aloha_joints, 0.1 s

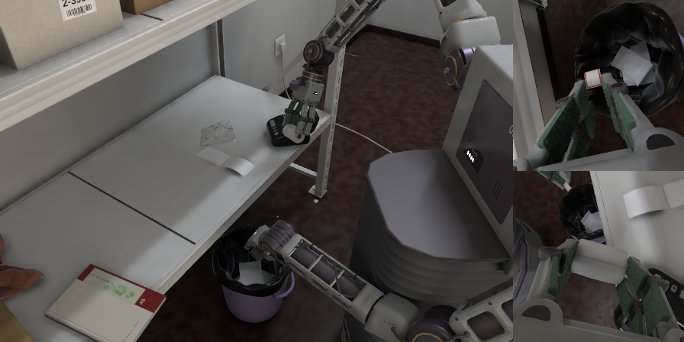R joints -7 128 -42 114 -7 30 -73, 403 -513 575, 29 38 -88, 42 -87 -23, 64. L joints 27 0 -52 71 38 -53 94, 547 -197 376, 22 -59 -78, -71 44 -54, 20. Torso joints 25. Camera 580 620 1357, -3 -76 -65, -100 5 0
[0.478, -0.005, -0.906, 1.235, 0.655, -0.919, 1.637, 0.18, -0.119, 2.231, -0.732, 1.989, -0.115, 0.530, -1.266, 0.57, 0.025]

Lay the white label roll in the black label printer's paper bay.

[0.520, -0.021, -1.020, 1.142, 0.588, -0.795, 1.677, 0.09, -0.213, 2.321, -0.724, 1.931, -0.110, 0.521, -1.167, 0.47, 0.025]
